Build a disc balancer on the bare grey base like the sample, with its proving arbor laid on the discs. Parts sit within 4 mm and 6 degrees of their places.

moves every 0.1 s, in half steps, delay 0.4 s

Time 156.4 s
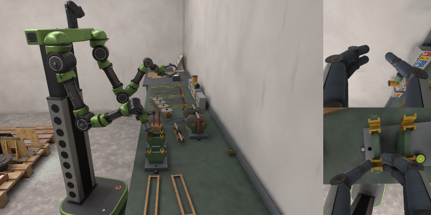C520 R482657570536593506505505400014t500484644i512515646m488515646e383635563 L527585702598502520498600500030t500524646i512477647m488477647e419632681

R496518500t500512495i500488495m500489495
R496518500t500504499i500496499m500496499
R498510499t500499500i500501500m500501500
Rt500498500i500502500m500502500
Rt500497500i500503500m500503500
Rt500496500i500504500m500504500
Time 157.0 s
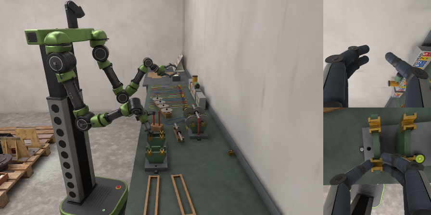C520 R482658570536593506505504400014t500484644i512515646m488515646e383635563 L527585702598502520498600500030t500524646i512477647m488477647e419632681

Rt500494500i500506500m500506500
hold
Rt500498501i500503500
Rt500499501
hold
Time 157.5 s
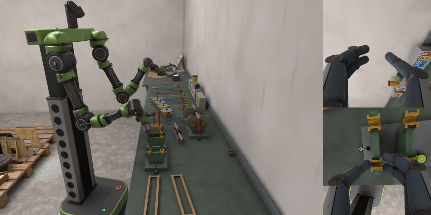C520 R482660570536593506505504400023t500479645i512519646m488519646e382636563 L527585702598502520498600500030t500524646i512477647m488477647e419632681

hold
R497480501
R497458505500498496500
R493436524503486479500t500505499i500497500m500497500
R487428546508470460500t500502500i500499500m500499500
R479436574515452439500t500506498i500496499m500496499
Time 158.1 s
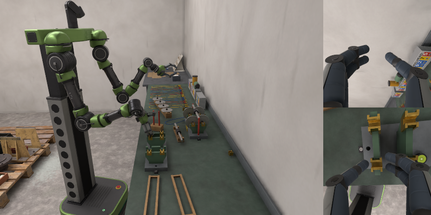C520 R482659570536593506505504400031t500475646i512523646m488523646e382636563 L527585702598502520498600500030t500524646i512477647m488477647e419632681

R476446595522442425500t500499500i500501500m500500501
R473464615529438417500i500501500m500500501
R473480626535438414500m500501501
R475502634542444418500
R477522635546450423500
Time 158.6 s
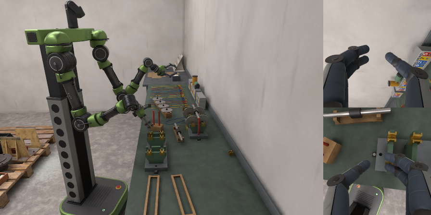C520 R480646581559578522529505405024t500480644i512521646m488521646e374637565 L527585702598502520498600500030t500524646i512477647m488477647e419632681

R478540627546462434500
R480552611543472449500
R483550587533482464500
R488542563523488477500
R493524535513494487500
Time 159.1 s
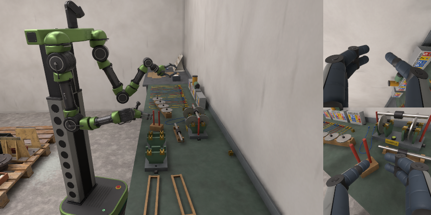C520 R476645610573524564566501425028t500477645i512522646m488522647e362638567 L527585702598502520498600500030t500524646i512477647m488477647e419632681

hold
hold
hold
R504498512
R516498524
